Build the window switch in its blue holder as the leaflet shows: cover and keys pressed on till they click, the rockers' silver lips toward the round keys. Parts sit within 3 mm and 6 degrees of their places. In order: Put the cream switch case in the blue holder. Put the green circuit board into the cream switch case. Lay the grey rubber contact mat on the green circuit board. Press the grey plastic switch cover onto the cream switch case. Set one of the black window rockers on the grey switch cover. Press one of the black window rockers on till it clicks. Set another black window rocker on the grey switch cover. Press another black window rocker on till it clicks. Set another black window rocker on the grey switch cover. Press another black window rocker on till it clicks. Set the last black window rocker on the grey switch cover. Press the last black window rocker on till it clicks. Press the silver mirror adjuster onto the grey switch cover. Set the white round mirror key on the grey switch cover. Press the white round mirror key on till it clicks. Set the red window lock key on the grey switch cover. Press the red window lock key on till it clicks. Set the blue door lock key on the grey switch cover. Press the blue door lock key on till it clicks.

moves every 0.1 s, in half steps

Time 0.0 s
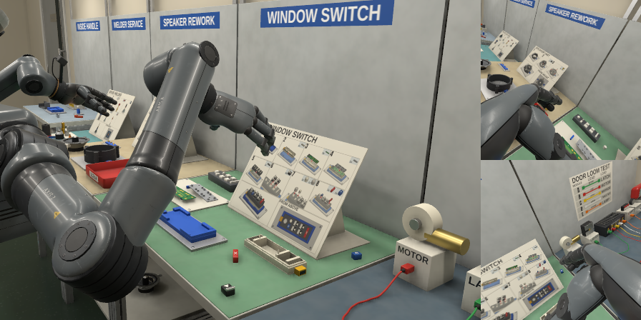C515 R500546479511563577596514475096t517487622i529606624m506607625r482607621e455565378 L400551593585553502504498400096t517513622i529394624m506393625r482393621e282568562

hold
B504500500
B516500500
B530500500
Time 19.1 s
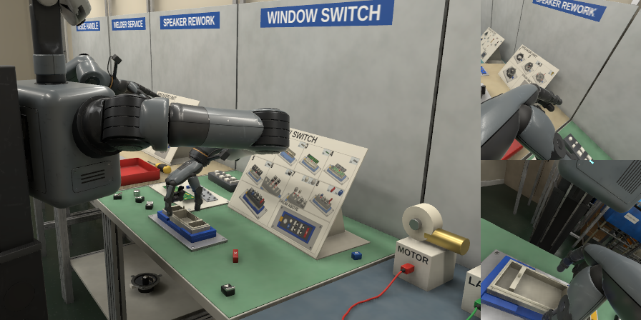C515 R461614546503599489410498457045t517504624i527588625m506544575r487540566e515547489 L429551628585553502504498400096t517513622i529394623m506397625r482395621e309564593

Lm500555474r504551488
Li500501500m500552458r505562459
Lm500530461r503545450
Lm500510477r501517462
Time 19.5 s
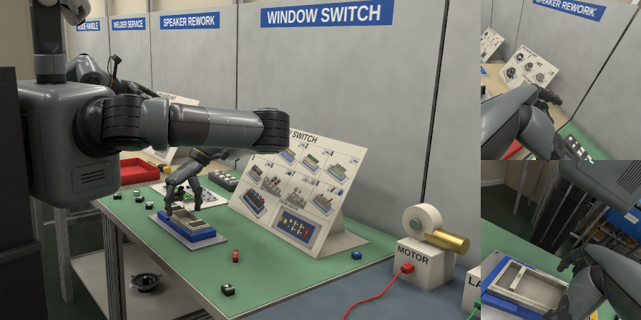C515 R461614546503599489410498457045t517504624i527588625m506544575r487540566e515547489 L429551628585553502504498400071t517513622i529395624m506455583r487460579e309564593

Lm500503491
Lm500501494r500501494
R500496497500498500500 L504500498499502502500t500497501i499508502m500500496r500499495
R500476497 L525498486500508510500t500492502i499513502
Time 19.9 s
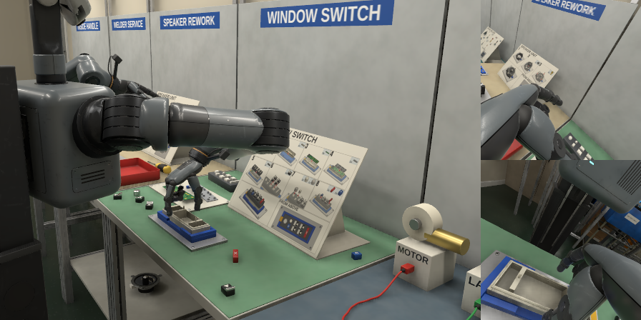C515 R461614545503599489410498456045t517504624i527588625m506544575r487540566e515547489 L429552627585553501503497400069t517513622i529397624m506457576r487461569e309564593

R501452498498494499500 L548500473502516518500t500489501i499515498r500499498
R507438497492484497500 L566510461504522529500t500490501i499511495e553442560
R516432492487474494500 L571526457505528535500t500490498i499510489e575460560
R535430481485464490500 L561556465507532539500t500489492i499512486
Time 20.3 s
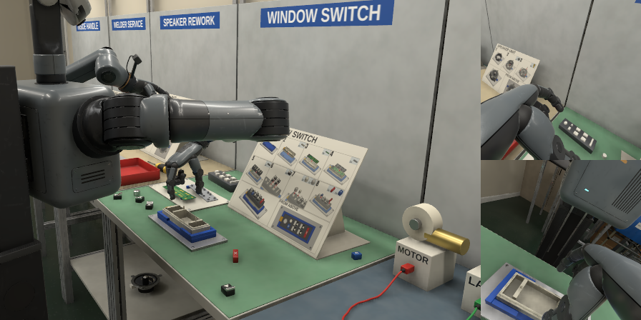C515 R464599544508598484418498443045t517504624i527588625m506544575r487540566e514541492 L443556618569572489485499401045t517498623i527417617m506456575r487460567e321553605

R556434466485458487500 L545586478508534540500t500488487i499507491
R574450454484456484500e500454490 L529604486512534538500t500488486i500503494
R584468447483454483500e498438486 L520608489515534538500t500494497i500501499
R589482443484452481500e495426479 L513610492518534537500t500491502i499511496m500500498r500500498
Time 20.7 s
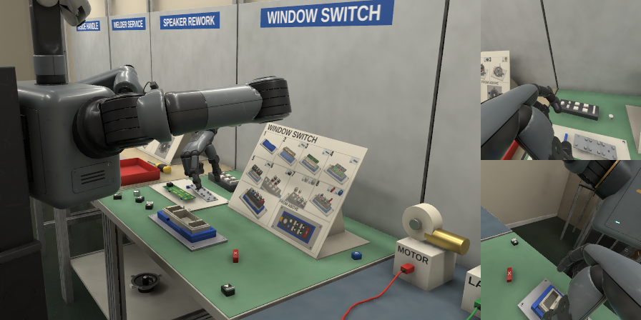C515 R481590533526594479441498419045t517504624i527588625m506544575r487540566e514530490 L448580615541590483460501408029t517485611i527423609m506456575r487460567e331556610

R592492442488454479500e491426474 L511610495519534535500t500499498i500501500m500499500r500501500
R593500441489454478500e489426463 L510612497522532535500t501495496i500506498m500500499r500500499
R593502441491454479500e485430462 L510606497523530533500t500502495i500495501m500500501r500500501
R591502440493454478500e482436456 L508596496522528528500
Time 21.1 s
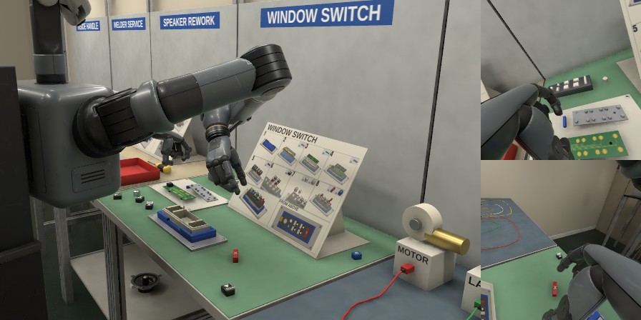C515 R499589522544588484468498405045t517504624i527588625m506544575r487540566e512514483 L449602615516598490440502420022t518481609i526428608m506456574r487460566e338561611

R589502440494456477500e485450445 L505586496521524522500
R580500446495460479500e492474438 L503570495516518516500
R571500452498464482500e496492433 L502552497510512510500
R560502459500470486500e494498435 L501530498
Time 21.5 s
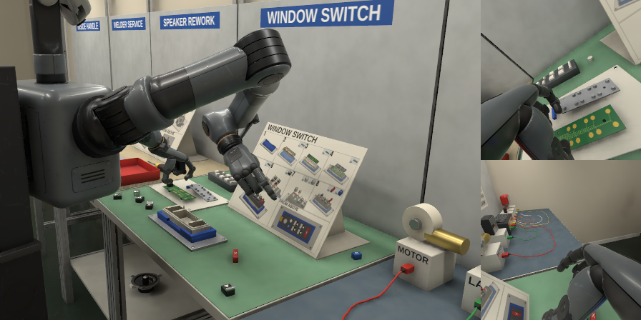C515 R519589510560580499501499400045t517504624i527588625m506544575r487540566e509508469 L449619614502600501429502430027t517483608i527424609m506456575r487460566e343565611

R546502469499478487500
R524500483499488492500
R506500495500496497500
L500500503500500500500
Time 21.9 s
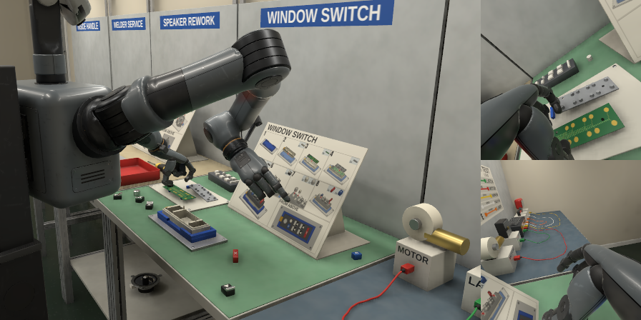C515 R523589507563577504508498400045t517504624i527588625m506544575r487540566e508508462 L449619614502600501429503430027t517483608i527424609m506456575r487460566e343566611

hold
R501502498 L500502500
L499520502493502495500
L497540505489504492500
